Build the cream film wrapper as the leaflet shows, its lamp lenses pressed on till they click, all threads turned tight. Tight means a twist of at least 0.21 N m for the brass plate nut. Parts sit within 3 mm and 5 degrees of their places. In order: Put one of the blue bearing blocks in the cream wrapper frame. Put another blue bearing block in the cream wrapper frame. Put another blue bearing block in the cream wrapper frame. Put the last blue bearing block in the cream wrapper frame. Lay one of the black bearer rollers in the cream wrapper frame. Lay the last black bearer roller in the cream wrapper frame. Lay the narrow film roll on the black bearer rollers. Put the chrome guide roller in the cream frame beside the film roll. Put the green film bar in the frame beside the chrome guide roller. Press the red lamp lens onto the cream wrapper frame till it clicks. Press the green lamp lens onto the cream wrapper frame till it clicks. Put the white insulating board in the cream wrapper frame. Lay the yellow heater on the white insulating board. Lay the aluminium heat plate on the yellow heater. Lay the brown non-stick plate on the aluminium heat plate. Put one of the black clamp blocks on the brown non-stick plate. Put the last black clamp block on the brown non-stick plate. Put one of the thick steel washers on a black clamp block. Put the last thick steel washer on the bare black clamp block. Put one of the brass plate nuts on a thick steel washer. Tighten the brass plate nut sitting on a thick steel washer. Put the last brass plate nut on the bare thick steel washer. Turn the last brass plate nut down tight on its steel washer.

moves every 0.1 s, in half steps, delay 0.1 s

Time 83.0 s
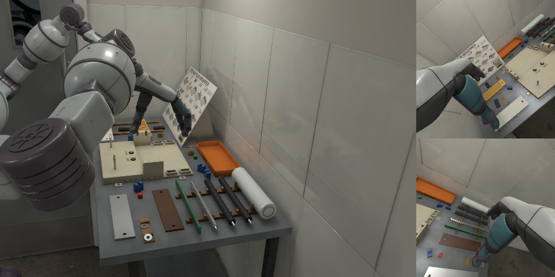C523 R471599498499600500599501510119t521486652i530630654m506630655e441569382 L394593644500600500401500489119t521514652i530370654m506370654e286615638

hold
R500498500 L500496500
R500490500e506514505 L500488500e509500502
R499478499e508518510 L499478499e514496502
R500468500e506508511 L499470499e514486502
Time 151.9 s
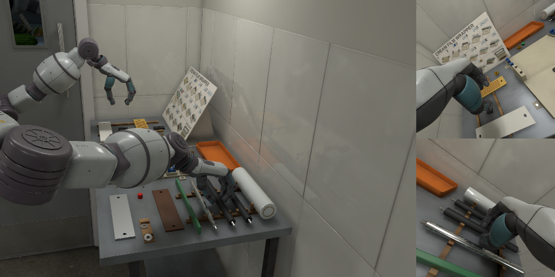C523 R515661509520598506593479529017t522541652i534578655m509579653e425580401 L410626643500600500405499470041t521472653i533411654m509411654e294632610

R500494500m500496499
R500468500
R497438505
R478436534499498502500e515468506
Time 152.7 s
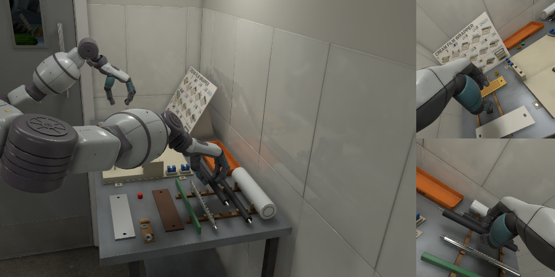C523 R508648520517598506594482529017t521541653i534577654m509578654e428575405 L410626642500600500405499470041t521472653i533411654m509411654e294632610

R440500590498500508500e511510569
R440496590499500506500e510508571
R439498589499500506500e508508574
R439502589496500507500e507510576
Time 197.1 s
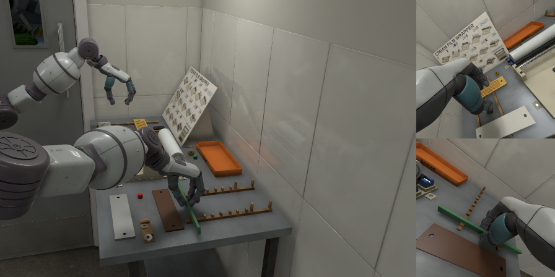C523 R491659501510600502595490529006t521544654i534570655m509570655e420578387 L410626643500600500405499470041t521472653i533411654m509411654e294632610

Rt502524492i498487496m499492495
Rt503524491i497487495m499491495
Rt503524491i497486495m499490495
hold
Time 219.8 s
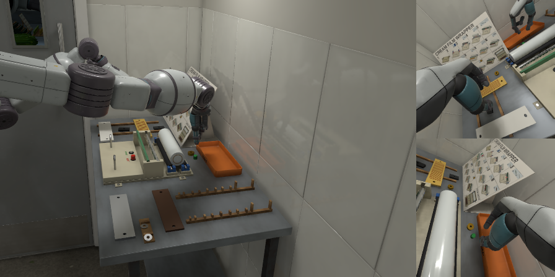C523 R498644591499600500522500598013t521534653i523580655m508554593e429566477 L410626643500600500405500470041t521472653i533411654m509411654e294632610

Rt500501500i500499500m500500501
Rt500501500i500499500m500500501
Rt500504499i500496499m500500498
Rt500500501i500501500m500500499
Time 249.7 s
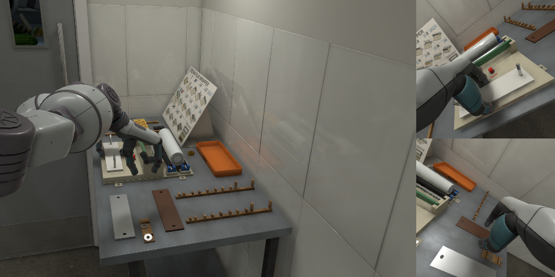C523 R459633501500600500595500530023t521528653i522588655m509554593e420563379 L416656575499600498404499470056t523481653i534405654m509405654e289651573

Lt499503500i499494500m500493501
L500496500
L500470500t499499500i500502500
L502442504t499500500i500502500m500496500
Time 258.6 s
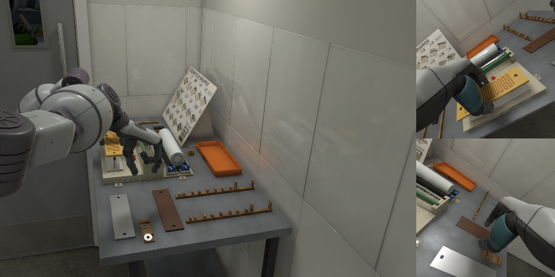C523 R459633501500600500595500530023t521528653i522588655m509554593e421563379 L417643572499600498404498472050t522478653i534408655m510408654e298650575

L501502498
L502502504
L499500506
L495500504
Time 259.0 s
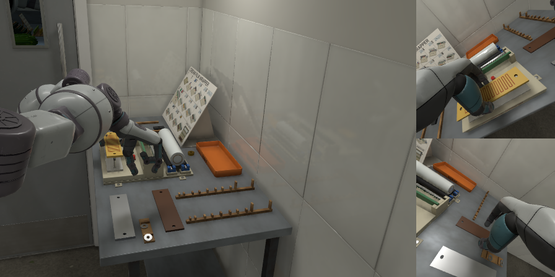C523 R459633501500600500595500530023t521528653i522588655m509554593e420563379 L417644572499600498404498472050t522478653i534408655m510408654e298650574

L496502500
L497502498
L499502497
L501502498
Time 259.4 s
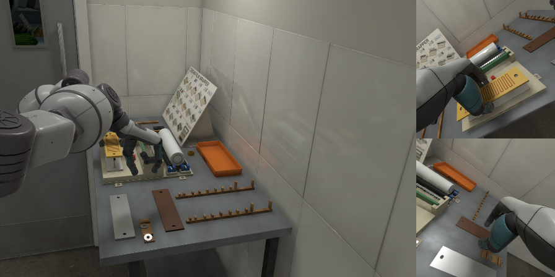C523 R459633501500600500595500530023t521528653i522588655m509554593e421563379 L417644572499600498404498472050t522478653i534407655m510408654e297650574

L500502500
L500502500
hold
hold
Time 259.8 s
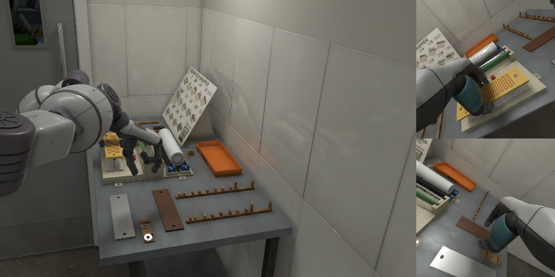C523 R459633501500600500595500530023t521528653i522588655m509554593e421563379 L417645572499600498404498472050t522478653i534407655m510408654e297650574

Lt500474495m499513497
hold
L500500500
L500506500
L500512500
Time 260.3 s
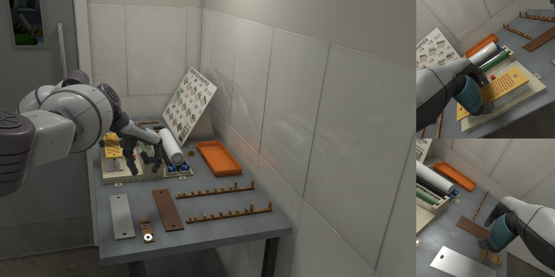C523 R459633501500600500595500530023t521528653i522588655m509554593e420563379 L417645572499600498404498472050t521478653i534407655m509408655e296650574

L500516500
L500518500
L500522500
L499524502
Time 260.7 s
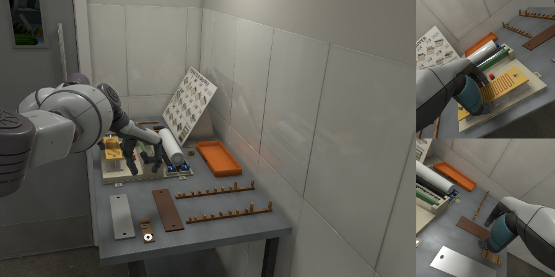C523 R459633501500600500595500530023t521528653i522588655m509554593e420563379 L417648572499600498404498472050t521478653i534407655m509408655e295650573

L497526501
L500524500501500498500
L500518500
L500512500
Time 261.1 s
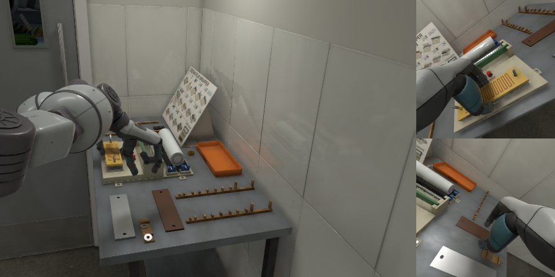C523 R459633501500600500595500530023t521528653i522588655m509554593e421563379 L417653572499600498404498472050t521478653i534407655m509408655e291651572

hold
hold
hold
Rt500498500i499503500
Rt500490502i499513502
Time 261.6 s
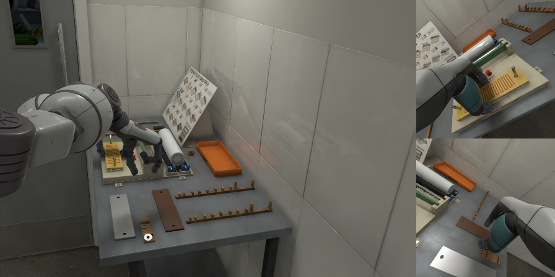C523 R459633501500600500595500530023t521528653i522588655m509554593e420563379 L417655572499600498404499472050t521478653i534407655m509408655e290651572

Rt500477502i499525501 Lt502474494
Rt500466499i500534498
Rt501472498
Rt501480497i501516497 L500500500
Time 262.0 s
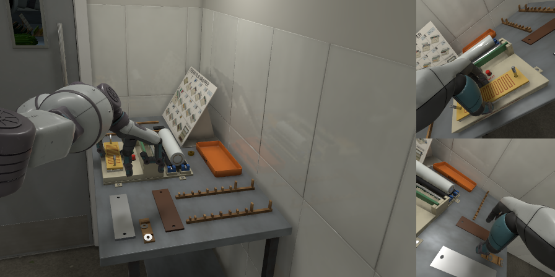C523 R459633501500600500595500530058t521506655i521614656m509554593e420563379 L417655572499600499404499472050t521478653i534407655m509408655e290651572

Rt500491498
hold
hold
R486518485506500501500t500504501i499497501 L500502500t501487498i499507499m500507498
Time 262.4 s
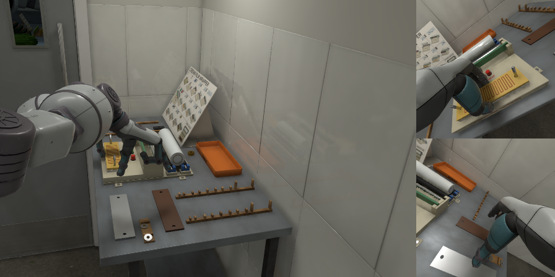C523 R459633501500600500595500530085t521487652i522630653m509554593e420563379 L417655572499600499404499472050t521478653i534407655m509408655e290651572

R471538469511500504500t500507501i499493502 Lt500500501i500501500m500501500
R459552455516500505500t500510501i499491502 L498500499t499500500i500499500m500499500
R453558449518500506500t500510500i500490501 Lt500500499
R452558451518500506500t500511500i500490500e445512436 Lt500500499i500499500m500499500
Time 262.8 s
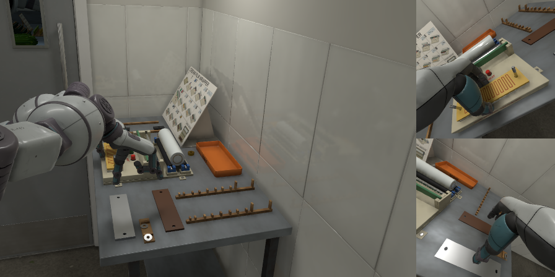C523 R453640496498600507595500530075t522494653i521623655m509554593e414566370 L417655572499600498404499472053t521481654i534407655m509407655e290651572

R458552457516500505500t500511500i500490500e450506443 L500496500i500499500m500499500
R468540467511500504500t500511500i500490500 L500470500t500504500i500495500m500495500
R479530476508500502500t500509498i500490497 L501446505t500500501i500502500m500502500
R491514488t501510491i501490492 L500436528i500505500m500506500
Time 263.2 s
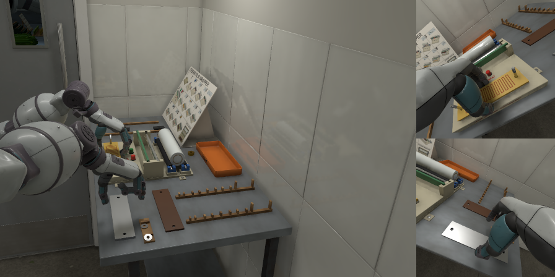C523 R444651487494598517595500530054t522507653i521609655m509554593e404568359 L417653572499600498404499472057t521481653i534404655m509404655e291651572

R498506496502500501500t500505495i500496496 L498444555i500505500m500506499
Rt500502494i501497493 L495462580i500505500m500505499
Rt500501496 L493480595t501490499i500504500m499504499
Rt500504497i500497500 L494488598t500498500i500501500m500501500
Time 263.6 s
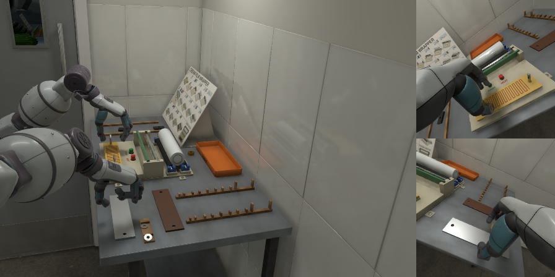C523 R443653485494598520595500530041t522516647i522600649m509554593e402569357 L416641583499600499404499472051t521481654i534409655m509410654e296648580

Rt497501498i500500499 L495490599t500497500i500501500
R500500500t500500499 L494490598t500496500
L494490598t500491499i500505499m500504499e496482539
L494490598503498499500t500499500i500501500m499500500
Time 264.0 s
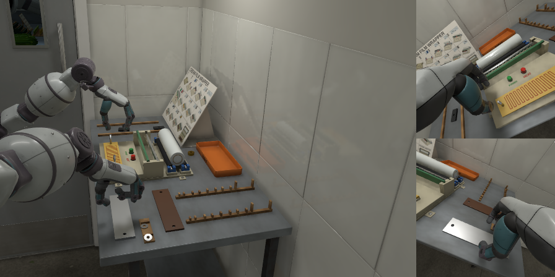C523 R443653485494598520595500530037t521518643i522597645m509554593e402569357 L415639604499600498404499472044t521476653i534411655m509411654e295643591

L494492598t500498500i500501500m500501500
L494490598500498500500t500501500i500498500m500498500
L494490598m500499500
L495490596i500499500
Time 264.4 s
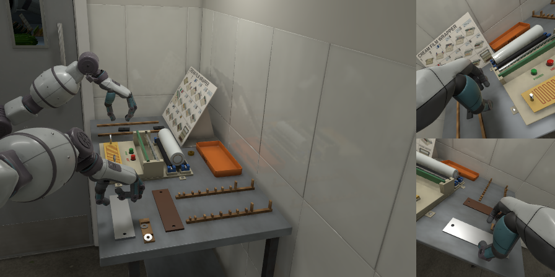C523 R443653485494598519595500530038t522518643i522598645m509554593e402569357 L414637626499600498404499471039t522472653i534413654m509413654e294639600

L496492595
L496492583
L495492569e504484521
L495494548
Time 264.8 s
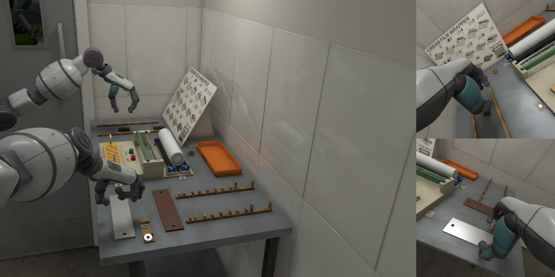C523 R443653486494598519595500530038t522518643i522598645m509554593e402569357 L413635646499600498404498471040t522472653i534412654m509412654e294633609

L497498529
L500500512
hold
L500500500
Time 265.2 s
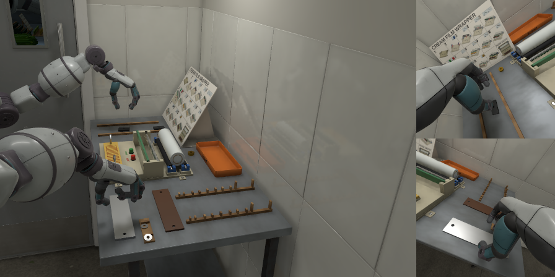C523 R443653485494598519595500530038t522518643i522598645m509554593e402569357 L412634653499600498404499471040t522472653i534412654m509412654e295631611

hold
R499502502
R498518508
R496536514501502503500
R496538514
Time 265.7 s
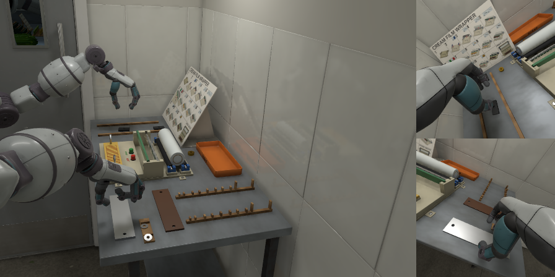C523 R442655486494598519595500530038t522518643i522598645m509554593e402570357 L412634653499600499404499471040t522472653i534412654m509412654e295631611

R498530511
R500526504
R497526501e505506507
R500522500e503504506
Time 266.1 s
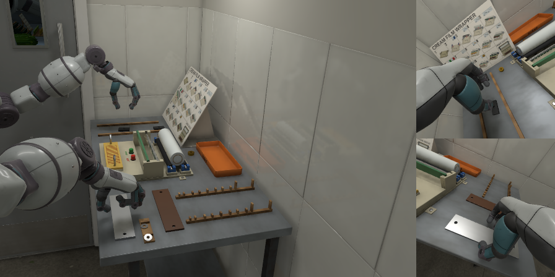C523 R442662488493598520596501529038t522518643i522598645m509554593e403574360 L412634654499600499404499471040t522472653i534412654m509412654e295631611

R502520501t501501497i501498497
R500520500t502505492i502495492
R498518499t502505492i502496492
R500510500t501505494i501496494
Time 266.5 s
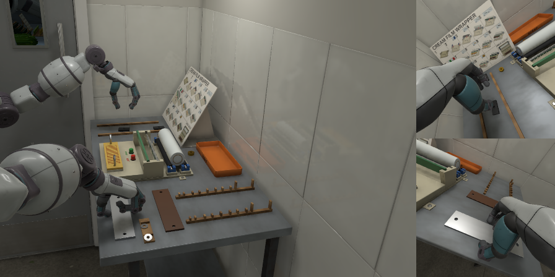C523 R442667489493598520596501529034t523520639i524595641m509554593e403576361 L412635653499600499404499471040t522472653i534412654m509412654e295631611

Rt500502499i499500500
R500500500t499502503i500496501m500500499
R500498500m500500498
Rt500503500i501496498m500500497
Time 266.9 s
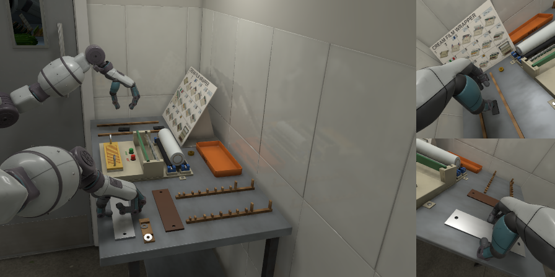C523 R442668489493598520596501529030t524523635i524593637m509554592e403576362 L412634653499600499404499471040t522472653i534412654m509412654e295631611

hold
R500500500m500500498
hold
R500498500
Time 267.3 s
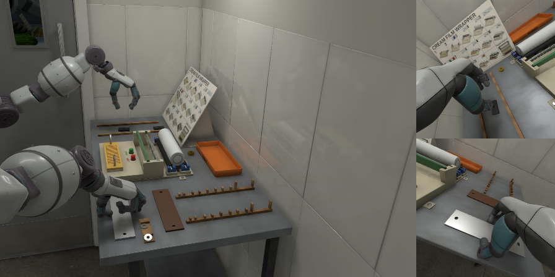C523 R442667489493598520596501529029t524524636i525592636m509554589e403576362 L412635653499600499404499471040t522472653i534412654m509412654e295631611

R500498500
R500496500t500504499i500496499m500500499
Rt500505499i500495499
R500496500m500500498
Rt500506498i501494498
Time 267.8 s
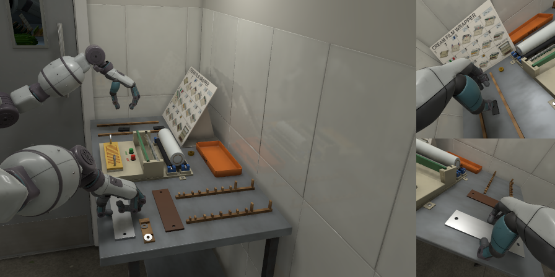C523 R442667489493598520596501529029t524524636i524592636m509555588e403576361 L412634653499600499404499471040t522472653i534412654m509412654e295631611

R500496500i501493498
R500496500t501507498m500500499
R500496500t501508498i501492498m500500499
R500496500
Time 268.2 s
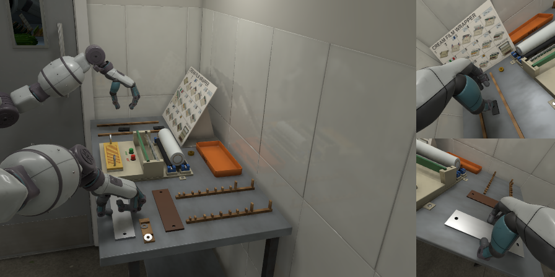C523 R442666489493598520596501529029t524524636i524592636m509555586e403576361 L412634653499600499404499471040t522472653i534412654m509412654e295631611

R500496500t500509497i501491497m500500499
R500496500
R498496499t501511497i502490497m500500498
R498496499
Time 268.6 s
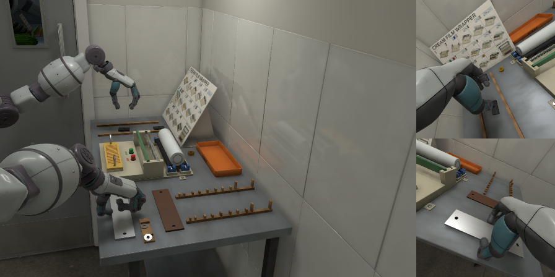C523 R442666489493598520596501529029t524524636i524592636m509555585e403576361 L412634653499600499404499471040t522472653i534412654m509412654e295631611

hold
Rt500512497i501488496m500500499
R500496500t500513497
hold
